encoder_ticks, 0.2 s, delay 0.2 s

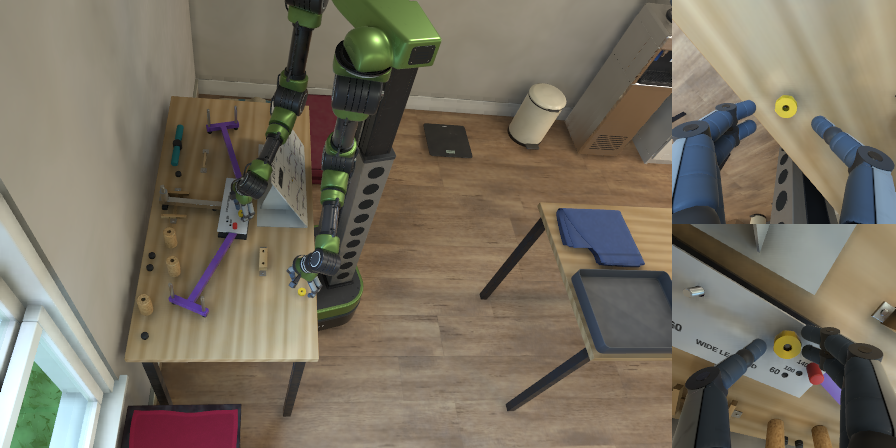R joints -54 5 72 -32 -101 -53, 337 39 868, 1 2 -100, -32 95 2, 36, tips 0 -27 145, 12 26 147, -12 26 146. L joints 68 -20 95 31 -96 55, 198 382 855, -4 4 -100, 59 -81 -5, 58, tips 0 38 145, 12 -37 147, -12 -37 147. Torso joints 831. Base. Camera 579 1161 2446, -29 -51 -81, -94 31 15
1431,2107,2871,1687,903,1442,36,0,-27,145,12,26,147,-12,26,146,2823,1815,3130,2396,961,2678,58,0,38,145,12,-37,147,-12,-37,147,831,0,0,2048

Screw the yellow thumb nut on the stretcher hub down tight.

1435,2116,2859,1705,881,1481,23,0,-20,145,12,18,147,-12,18,146,2823,1815,3131,2396,961,2678,59,0,39,145,12,-37,147,-12,-37,147,831,0,0,2048
